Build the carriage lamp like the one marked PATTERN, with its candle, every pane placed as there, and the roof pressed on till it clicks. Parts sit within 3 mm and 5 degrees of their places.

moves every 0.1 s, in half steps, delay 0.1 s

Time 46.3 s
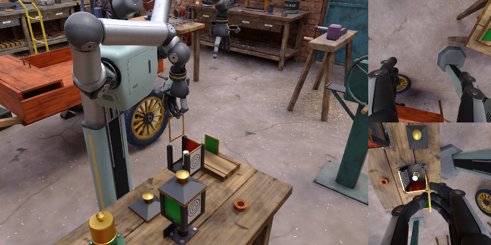C530 R490634501493599507427490568000t500490645i523506647m500507646r477506647e430546456 L549616641500600500455500411126t500576645i523426647m500426647r477426647e480538675

Rt500515493i500490495m500495498r500490495
R498502500
hold
hold
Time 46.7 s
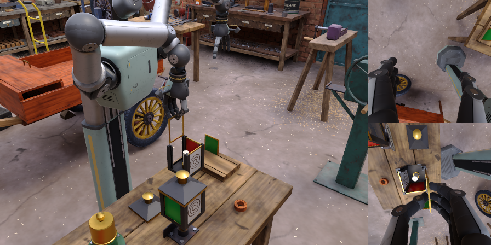C530 R490635501493599507427490567000t500490645i523506646m500507646r477506646e431546456 L549616641500600500455500411126t500576645i523426647m500426647r477426647e480538675

hold
R498504500500498500500
R498508500500496500500
R498508500
R496506499
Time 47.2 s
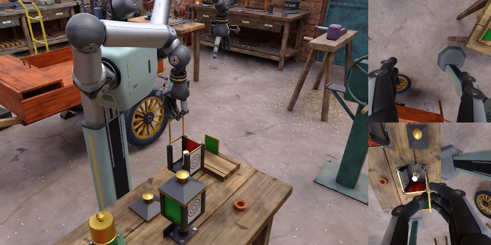C530 R490636501493599507426490566000t500490645i523506646m500507646r477506646e432546456 L549616641500600500455500411126t500576645i523426647m500426647r477426647e480538675

R496504499
R496504499
R498506500
R498506500
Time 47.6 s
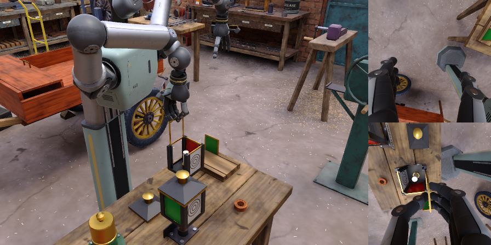C530 R490637501493599507426490566000t500490645i523506646m500507646r477506646e432547455 L549616641500600500455500411126t500576645i523426647m500426647r477426647e480538675

hold
hold
hold
R496510499
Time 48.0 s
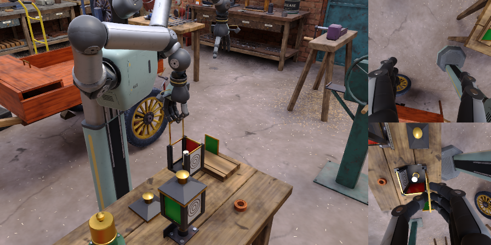C530 R490638501493599507426490566000t500490645i523506646m500507646r477506646e433547455 L549616641500600500455500411126t500576645i523426647m500426647r477426647e480538675

R498522500
R498530498
R498536498
R498548500e519516493
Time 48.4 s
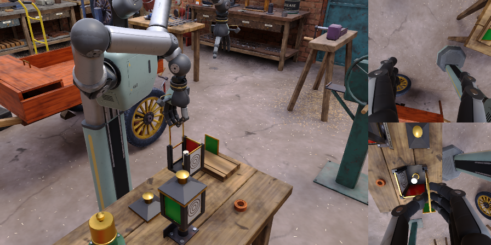C530 R490644501492599507426490566000t500490645i523506646m500507646r477506646e435549454 L549616641500600500455500411126t500576645i523426647m500426647r477426647e480538675

R498556500e523518494
R496560499
R498558500
R498548498
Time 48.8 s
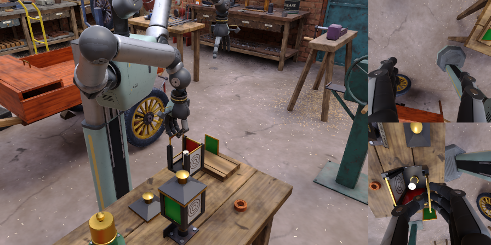C530 R490656501492599507426490566000t500490645i523506646m500507646r477506646e440554452 L549616641500600500455500411126t500576645i523426647m500426647r477426647e480538675

R498536498t500511495i500492497m500497499r500492497
R496524499t500504499i500497499m500499500r500497499
R498514500t500499500i500500499m500500499r500500499
R498506498i500501500m500501500r500501500
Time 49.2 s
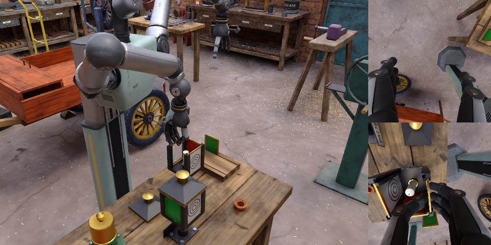C530 R490664501492599507426490566000t500490645i523507647m500507646r477507647e444558451 L549616641500600500455500411126t500576645i523426647m500426647r477426647e480538675

Rt500499500
R498502500t500499500i500501500m500501500r500501500
Rt500497500i500503500m500503500r500503500
R498500500t500492500i500508500m500507500r500508500
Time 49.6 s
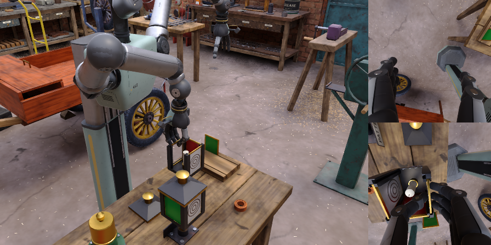C530 R490664501493599507426490566003t500488645i523509647m500509646r477509647e444559450 L549616641500600500455500411126t500576645i523426647m500426647r477426647e480538675

Ri500509500m500508501r500509500
Rt500495500i500506500r500506500
Rm500503500r500503500
hold
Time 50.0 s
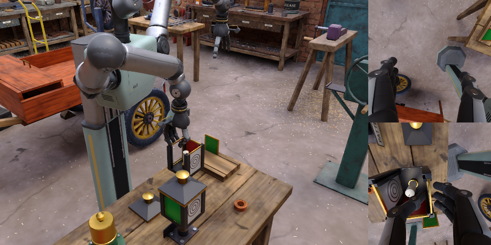C530 R490664500493599507426490566017t500482645i523516647m500516647r477516647e444559450 L549616641500600500455500411126t500576645i523426647m500426647r477426647e480538675

hold
hold
R496478499500498500500
R496458499500494500500
R501446504498482498500e483466518
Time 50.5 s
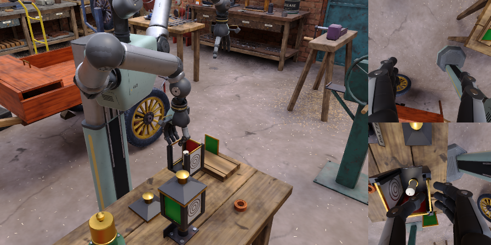C530 R490661500492599507425490565017t500482645i523517647m500516646r477517647e443558451 L549616641500600500455500411126t500576645i523426647m500426647r477426647e480538675

R506444511500470498500e494462527
R517456523500464500500
R527474533500462502500
R540490543500462500500
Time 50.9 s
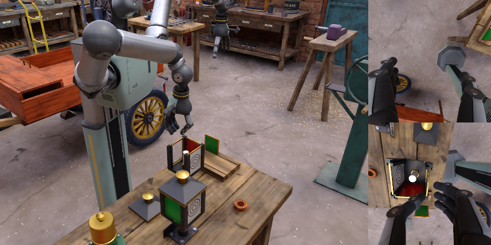C530 R493652504492600505412490547017t500482645i523517647m500517646r477517647e442551455 L548616641500600500455500411126t500576645i523426647m500426647r477426647e480538676

R545502550500462500500
R546508554500464500500
R548510556500464500500
R548512556500462498500e561496564
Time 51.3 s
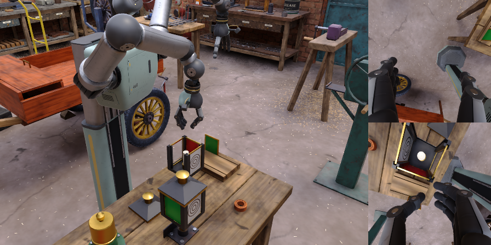C530 R503652515490599502403490521017t500482645i523517647m500517646r477517647e455549466 L549616641500600500455500411126t500576645i523426647m500426647r477426647e480538676

R548512554500462498500
R546510554500464498500
R548510554500464500500
R548512554500462500500
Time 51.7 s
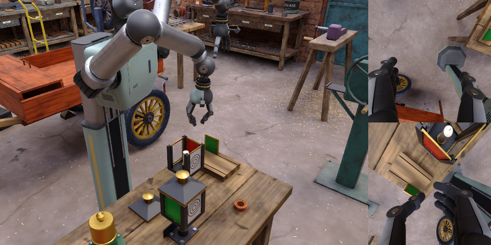C530 R514655527490599499401490493017t500482645i523517647m500517646r477517647e467548480 L549616641500600500455500411126t500576645i523426647m500426647r477426647e480538676

R546512552500462498500
R541518547500464498500
R534526540500464498500
R527536533500464498500
